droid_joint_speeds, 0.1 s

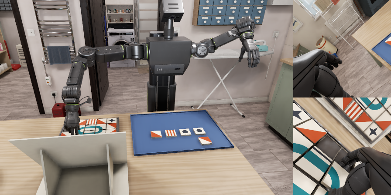R joints 100 76 -123 75 101 -40 -4, 517 -533 890, -14 0 -99, 99 -1 -14, 47, tips 12 8 105, 20 68 105, 6 68 105, -9 36 47, -18 35 43. L joints 9 112 17 124 100 -69 41, 417 323 1187, 0 0 -100, -100 -1 0, 81, tips 13 10 103, 18 -89 104, 3 -90 105, -11 -90 102, -24 -88 86. Torso joints 718. Base. Camera 1355 -296 1475, -89 11 -44, 12 99 0

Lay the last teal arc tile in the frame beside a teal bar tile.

[0.10, 0.05, 0.03, 0.05, -0.06, -0.12, 0.03, 0.38, -0.001, -0.020, 0.000, 0.000, 0.017, 0.000, 0.002, 0.015, -0.001, 0.000, 0.000, 0.000, 0.000, 0.000, 0.000, 0.00, 0.00, 0.00, 0.00, 0.00, 0.00, 0.00, 0.00, 0.000, 0.000, 0.000, 0.000, 0.000, 0.000, 0.000, 0.000, 0.000, 0.000, 0.000, 0.000, 0.000, 0.000, 0.000, 0.000, 0.000, 0.000, 0.00]
